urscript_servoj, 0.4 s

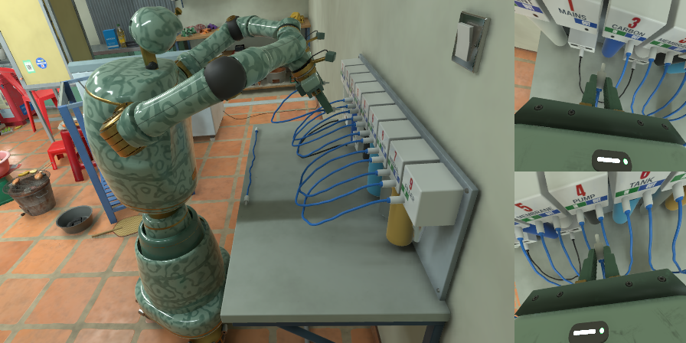R joints 128 12 -104 81 -118 89 -137, 632 -29 274, 50 0 -87, 0 -100 1, 14. L joints 134 41 -112 95 -114 82 -150, 631 230 274, 49 0 -87, 0 -100 0, 14. Torso joints 237. Base. Camera 522 -984 664, -11 84 -53, 99 7 -11
servoj([2.2333, 0.2056, -1.8204, 1.4057, -2.0585, 1.5505, -2.3886]) # right
rq_move(222) # right
servoj([2.3376, 0.7228, -1.9616, 1.6618, -1.9885, 1.4282, -2.6117]) # left
rq_move(222) # left
set_torso([0.237])
set_base([0.000, 0.000, 0.0000])

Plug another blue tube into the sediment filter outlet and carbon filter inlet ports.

servoj([2.2336, 0.2001, -1.8207, 1.4008, -2.0579, 1.5523, -2.3897]) # right
rq_move(254) # right
servoj([2.3371, 0.7272, -1.9618, 1.6623, -1.9876, 1.4265, -2.6143]) # left
rq_move(255) # left
set_base([0.004, 0.038, 0.0001])
